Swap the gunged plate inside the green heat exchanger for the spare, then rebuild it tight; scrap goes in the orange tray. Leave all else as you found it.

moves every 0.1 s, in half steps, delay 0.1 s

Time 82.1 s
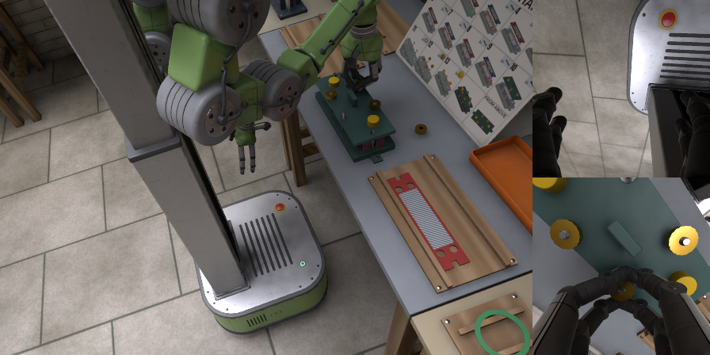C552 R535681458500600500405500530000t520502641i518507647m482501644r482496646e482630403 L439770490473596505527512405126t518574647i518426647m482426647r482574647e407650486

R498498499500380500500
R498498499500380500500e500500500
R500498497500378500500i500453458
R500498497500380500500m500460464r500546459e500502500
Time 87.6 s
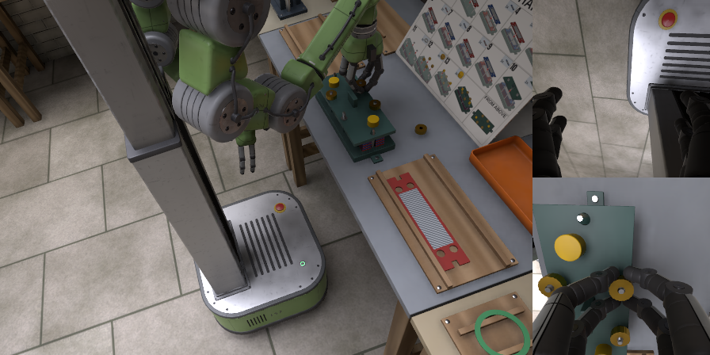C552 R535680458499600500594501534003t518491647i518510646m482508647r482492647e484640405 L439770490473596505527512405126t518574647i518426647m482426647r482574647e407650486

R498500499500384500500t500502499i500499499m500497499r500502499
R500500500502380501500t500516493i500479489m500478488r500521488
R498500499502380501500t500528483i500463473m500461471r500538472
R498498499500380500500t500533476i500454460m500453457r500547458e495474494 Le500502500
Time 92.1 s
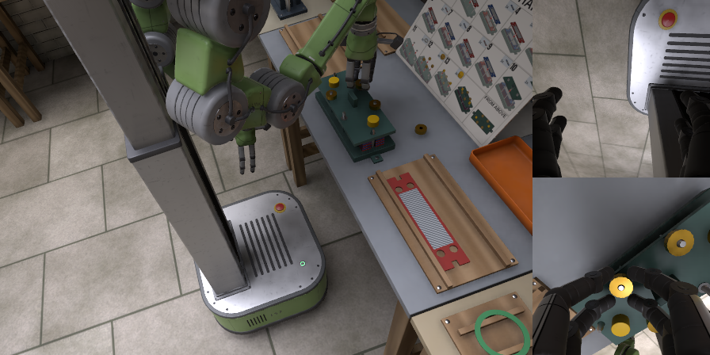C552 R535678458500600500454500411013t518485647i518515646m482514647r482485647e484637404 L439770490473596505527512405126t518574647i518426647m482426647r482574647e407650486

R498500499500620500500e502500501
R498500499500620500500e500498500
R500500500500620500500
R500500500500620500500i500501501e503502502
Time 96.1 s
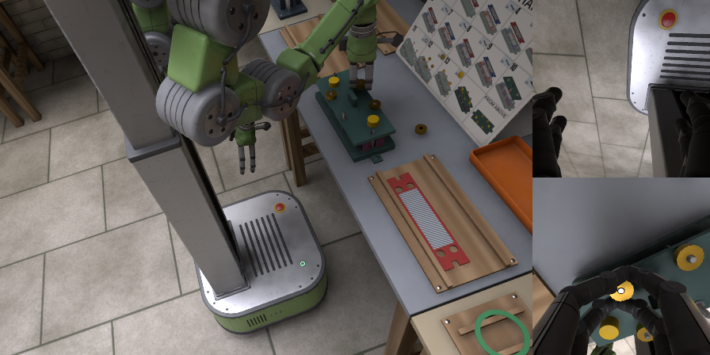C552 R534680458500600500507500400000t520503642i518508648m482501643r482493647e482629403 L439770490473596505527512405126t518574647i518426647m482426647r482574647e407650486

R500498497500378500500e500504500
R498498499500378500500 Le501500498
R498498499500380500500e500496500
R498500499500388500500t499525481m500461466r500546459 Le504498501
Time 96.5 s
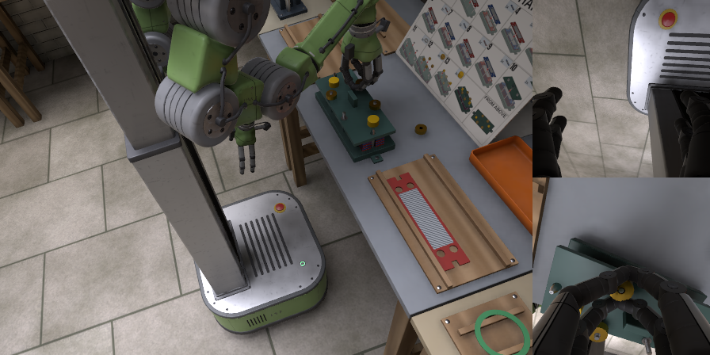C552 R534680458500600500575500434000t520503642i518508648m482501643r482493647e482629403 L439770490473596505527512405126t518574647i518426647m482426647r482574647e407650486

R501500498500428500500t499517489i500460469m500470478r500537472e502502501
Rt499498499i500483489m500493495r500514491
R500500500500496500500t499485504i500503498m500511503r500495499
Rt499484505i500506499m500514504r500492501
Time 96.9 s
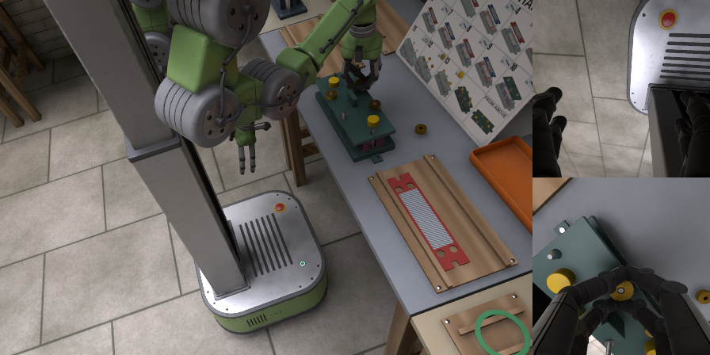C552 R535680458500600500595500470000t520500642i518509648m482501643r482493646e482629403 L439770489473596505527512405126t518574647i518426647m482426647r482574647e407650486

R498500499m500513504r500491502
Rt499493502i500505500m500509502r500493501
Rt499498501i500502500m500503501r500497501
Rt499500500r500499500
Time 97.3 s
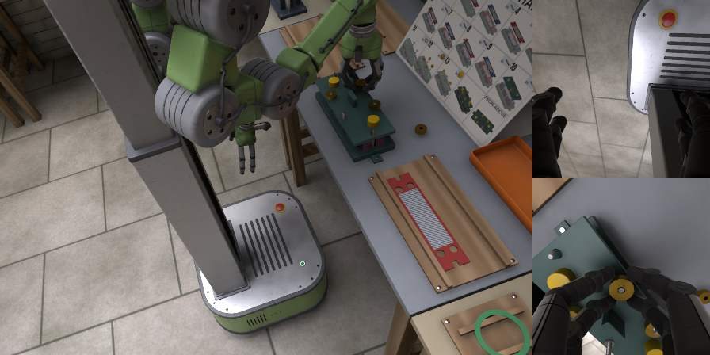C552 R534680458500600500595500470013t519485647i518514647m482515647r482486646e482629403 L439770489473596505527512405126t518574647i518426647m482426647r482574647e407650486

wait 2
R500488500t500495500i500505500m500505500r500495500
R500478500502504501500t500491500i500509500m500508500r500491500
R500480500502522501500r500492500
R501490498500544500500
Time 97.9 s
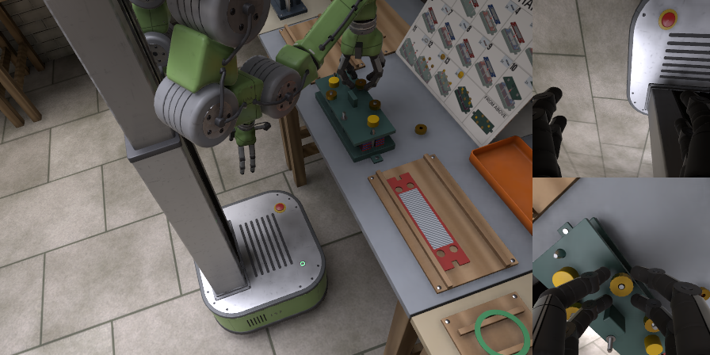C552 R534677458500600501595500468025t518479647i518520647m482520647r482480647e482628403 L439770489473596505527512405126t518574647i518426647m482426647r482574647e407650486

R502496501498572499500
R503498502500596500500
R503498502500610500500
R503500502500616500500
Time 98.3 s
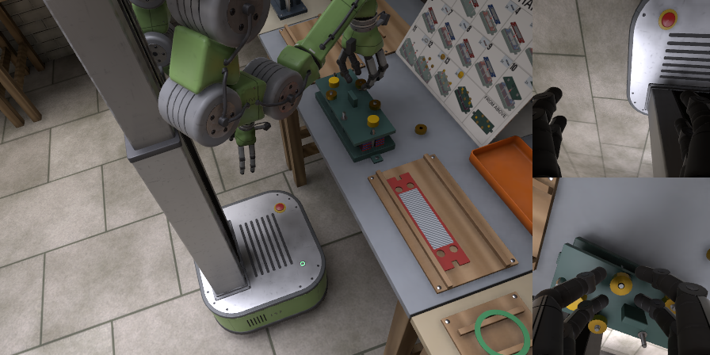C552 R535676459500600500562500422031t518477647i518523647m482523647r482476647e483630404 L439770489473596505527512405126t518574647i518426647m482426647r482574647e407650486

R503500502500618500500
R503500502500620500500
R503500502500620500500
R503500502500620500500e505510506
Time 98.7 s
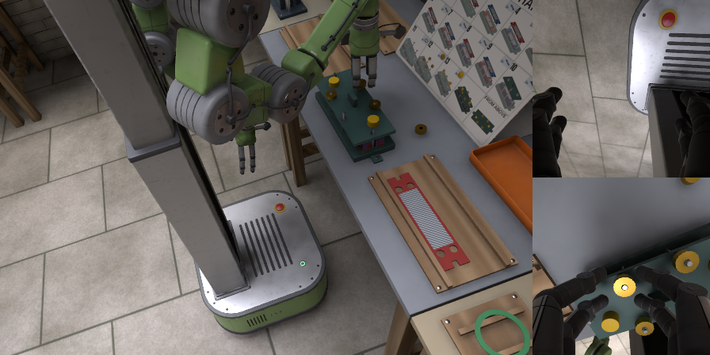C552 R536676459500600500471500404031t518477647i518523647m482523647r482476647e485635406 L439770490473596505527512405126t518574647i518426647m482426647r482574647e407650486

R503498502500620500500e505500504
R503498502500620500500e503496502
R503500502498620499500
R503500502498620499500e505506506
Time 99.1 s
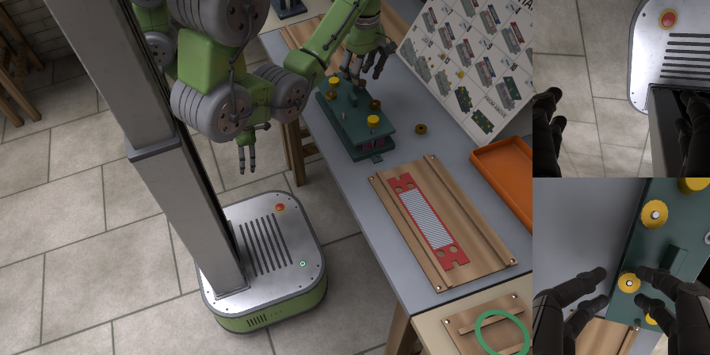C552 R537676460500600500408500460031t518477647i518523647m482523647r482476647e486636407 L439770490473596505527512405126t518574647i518426647m482426647r482574647e407650486

R503500502500620500500e505502504
R503500502501618498500e503496502
R503500502501612498500
R502500501500600500500e503498502 Le500502500
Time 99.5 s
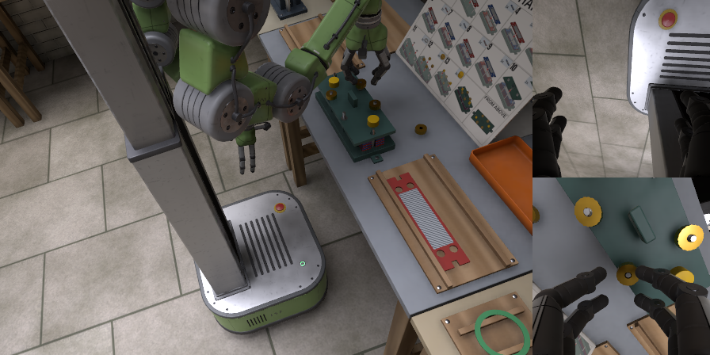C552 R537676461500600500406500534031t518477647i518524647m482523647r482476647e487636407 L439770490473596505527512405126t518574647i518426647m482426647r482574647e407650486

R502502501500576500500
R500504500500550500500
R500512500500526500500
R501518498
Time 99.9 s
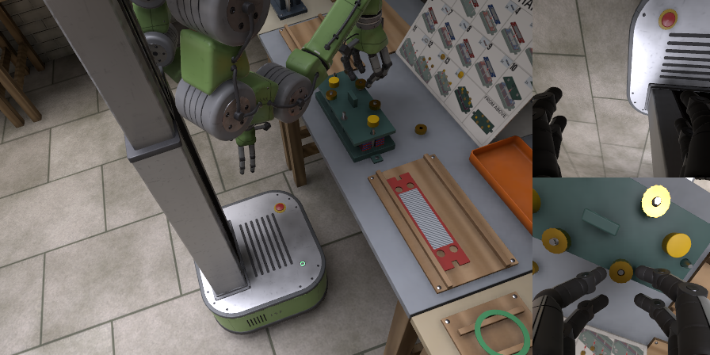C552 R538677461500600500433500574031t518477647i518524647m482523647r482476647e487637408 L439770490473596505527512405126t518574647i518426647m482426647r482574647e407650486

R500514497
hold
hold
hold
R500500500t500506500i500495500m500494500r500505500
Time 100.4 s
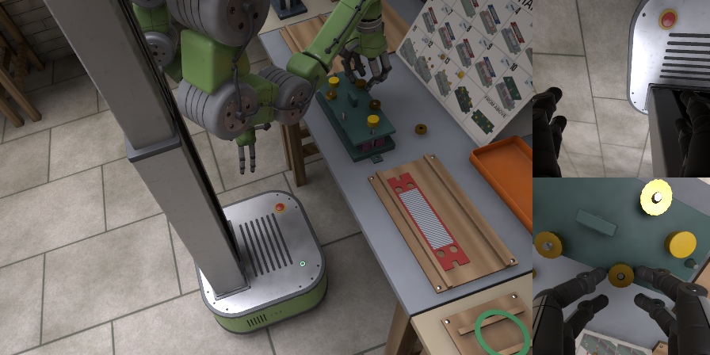C552 R538680461500600500434500575031t518477647i518524647m482523647r482476647e487639408 L439770490473596505527512405126t518574647i518426647m482426647r482574647e407650486

hold
Rt500506500i500495500m500494500r500505500
Rt500500499i500499500m500494500r500505500
Rm500494499r500505500
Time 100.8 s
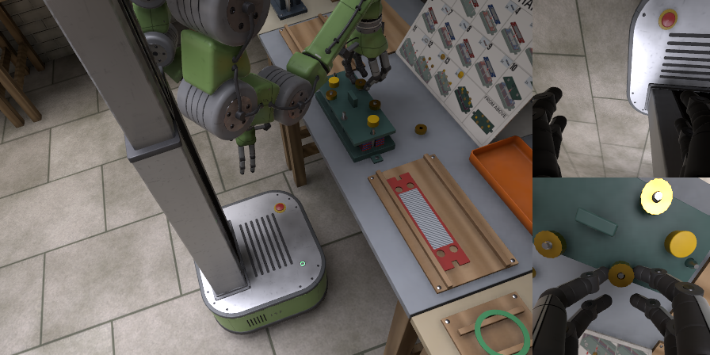C552 R538680461500600500434500575024t518480647i518521647m482517647r482481647e487639408 L439770489473596505527512405126t518574647i518426647m482426647r482574647e407650486

Rm500494499r500505500
Rm500494500r500505500
Rm500495500r500505500
Rt501500500m500495500r500505500
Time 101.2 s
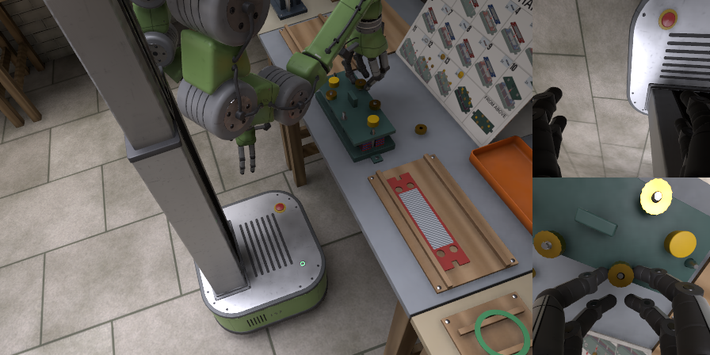C552 R538680461500600500434500575025t518479646i518521647m482510647r482487647e487639408 L439770490473596505527512405126t518574647i518426647m482426647r482574647e407650486

Rm500495500r500505500
Rm500496500r500506500
Ri500498499m500499499r500501499
Rt499510496i500483494m500486492r500514492
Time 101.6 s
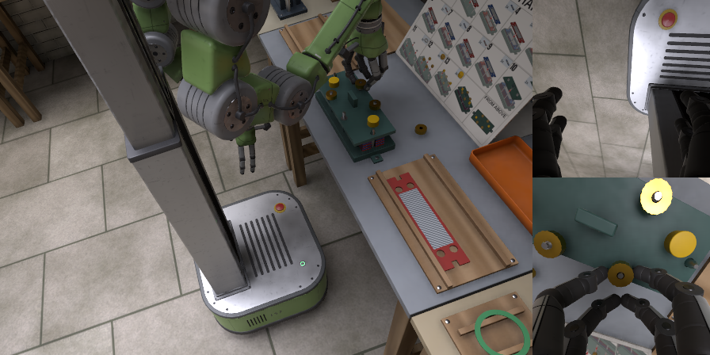C552 R538680461500600500434500575026t519479647i518521647m482506647r482492647e487639408 L439770490473596505527512405126t518574647i518426647m482426647r482574647e407650486

Rt499520492i500470486m500473483r500527483
Rt500527487i500463479m500465475r500534476
Ri500464480m500467476r500533477
hold
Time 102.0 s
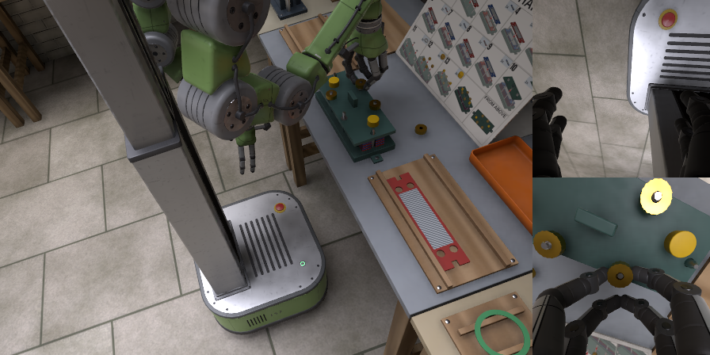C552 R538680461500600500434500575020t519481646i518517646m482504645r482494645e487639408 L439770490473596505527512405126t518574647i518426647m482426647r482574647e407650486

R498494499m500467477
hold
R500496500
R500498500
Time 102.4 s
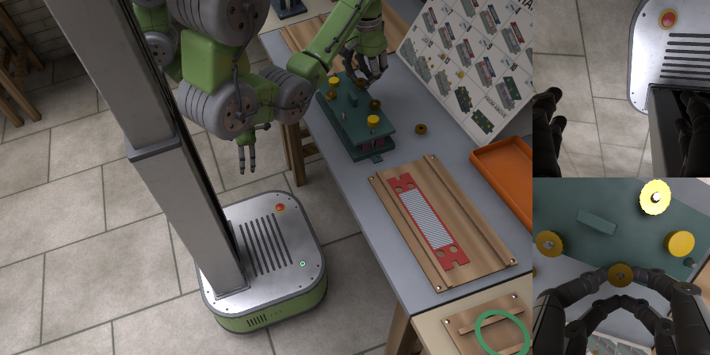C552 R538679461500600500434500575020t519482645i518517646m482503645r482494645e487638408 L439770490473596505527512405126t518574647i518426647m482426647r482574647e407650486

R500496497
R500496497
R498496499
hold
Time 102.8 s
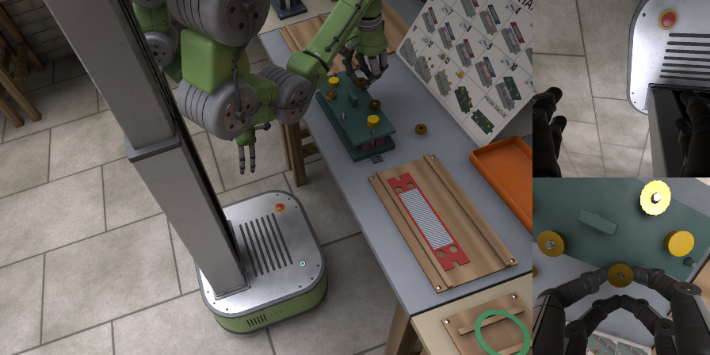C552 R538678461500600500434500575020t519482645i518517646m482503645r482494645e487638408 L439770490473596505527512405126t518574647i518426647m482426647r482574647e407650486

hold
hold
R500486500
R500470500
R503464502501492498500e503466502 Le500502500
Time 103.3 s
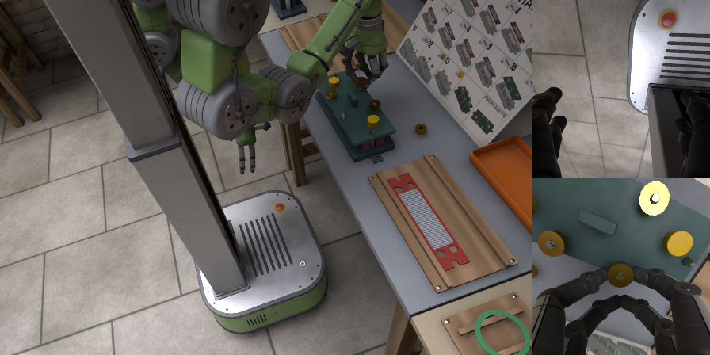C552 R538677461500600500434500575020t519482645i518517646m482503645r482494645e487637408 L439770490473596505527512405126t518574647i518426647m482426647r482574647e407650486

R507468511500482500500e505458506 Le500504500
R516480528500460500500
R525492547500436500500
R535498563500414500500
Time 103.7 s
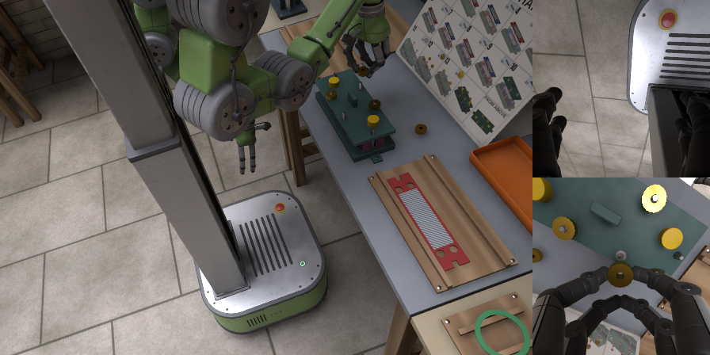C552 R540671464500600500424500565020t519482645i518517646m482503645r482494645e489630410 L439770489473596505527512405126t518574647i518426647m482426647r482574647e407650486

R541500572500402500500
R542506570502402501500
R537518564503410500500e536476548
R526536545504436498500e523496533
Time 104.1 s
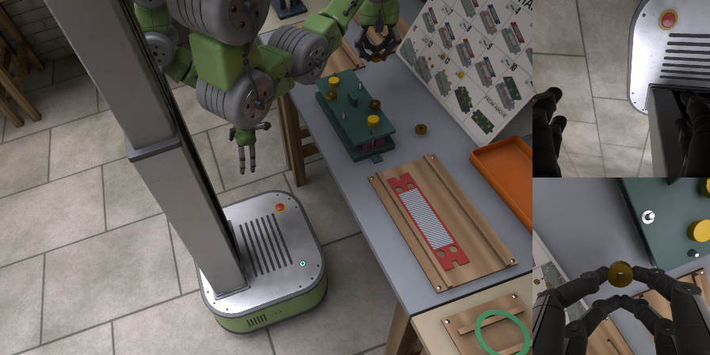C552 R548672478499600499400499505020t519482645i518517646m482503645r482494645e498625422 L439770490473596505527512405126t518574647i518426647m482426647r482574647e407650486

R513554525502460497500
R504566508501482498500
R502566501
R500568497
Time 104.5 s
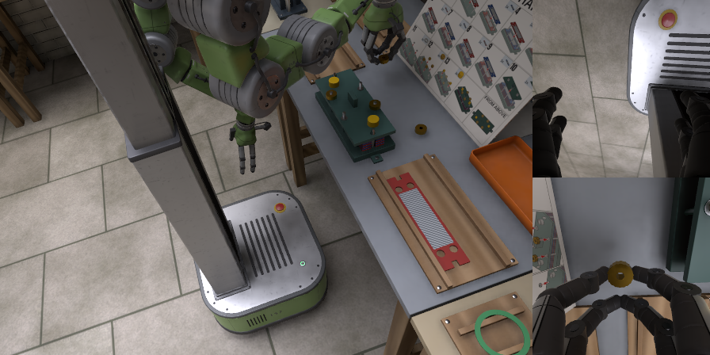C552 R551684485499600499404499472019t519482645i518517646m482503645r482494645e502627427 L439770490473596505527512405126t518574647i518426647m482426647r482574647e407650486

R498564499
R498550499
R498534499
R498516496
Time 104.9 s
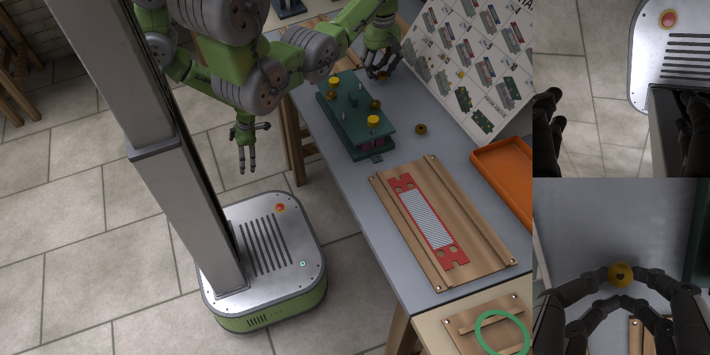C552 R551696485499600499404499472019t519482645i518517646m482503645r482494645e502631427 L439770490473596505527512405126t518574647i518426647m482426647r482574647e407650486

hold
hold
hold
R498500499t500513495i500481492m500482490r500518491
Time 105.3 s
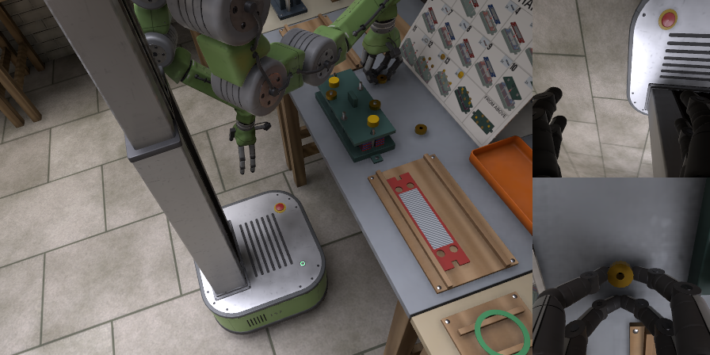C552 R551697485500600500404500472019t519482645i518517646m482503645r482494645e501632426 L439770490473596505527512405126t518574647i518426647m482426647r482574647e407650486

Rt500499500i500499500m500499500r500501500
Ri500501500m500501500r500499500
Rt500499500i500501500m500501500r500499500
Rt500499499i500502499m500501499r500499499
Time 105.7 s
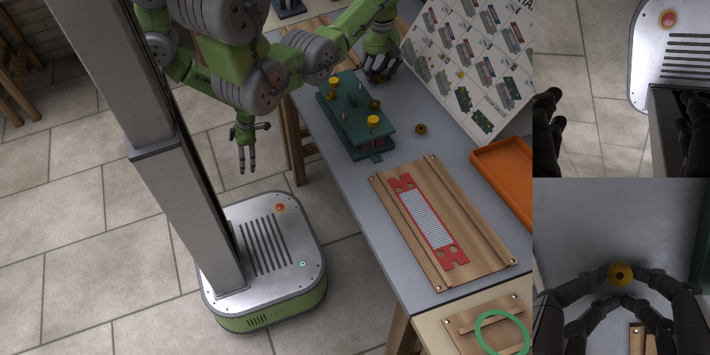C552 R551698485500600500404500472024t519479646i518519646m482506646r482492646e501632426 L439770490473596505527512405126t518574647i518426647m482426647r482574647e407650486

Rt500498499m500502499r500498499
Rt500494500i500506500m500510500r500490500
Ri500505501m500516501r500487501
Rt499497501i500503501r500488501
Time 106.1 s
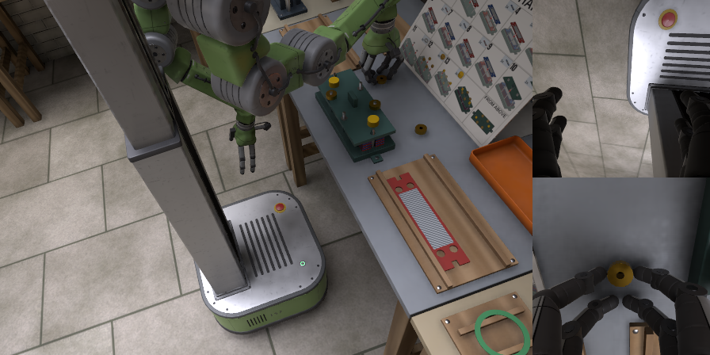C552 R551697485500600500404500472031t519475645i518523646m482511645r482487645e501632426 L439770490473596505527512405126t518574647i518426647m482426647r482574647e407650486

Rt499501501i500500501m500509501r500493501
R500490497t500503500i500499500
R500476497t500503500
R500452500t500500501i500501500m500503500r500497500
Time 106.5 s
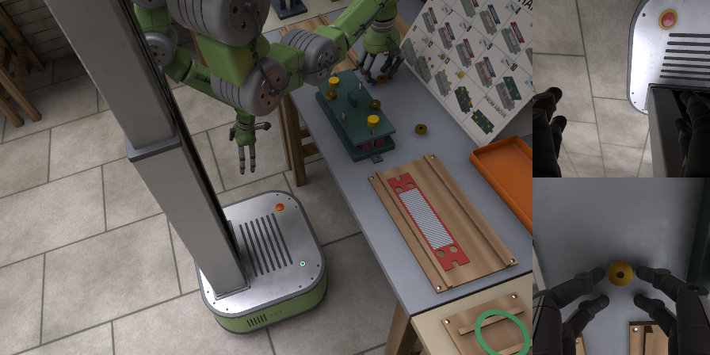C552 R551696485500600500404500472033t519475646i518524647m482522646r482477646e501632426 L439770490473596505527512405126t518574647i518426647m482426647r482574647e407650486

R500428500t500499501
R497412498500498500500t500499500r500498500
R492410494500496500500
R481420485500486500500
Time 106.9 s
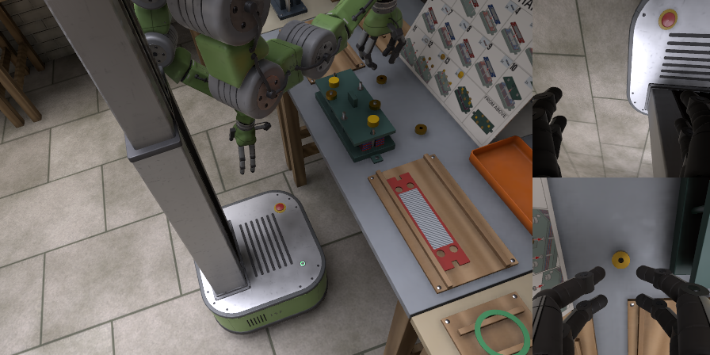C552 R551681485500600500404500471034t518475647i518525647m482525646r482475647e501627426 L439770490473596505527512405126t518574647i518426647m482426647r482574647e407650486

R463444469499470502500
R440468451499450502500
R417488434499432502500
R402496421497420500500e426514420
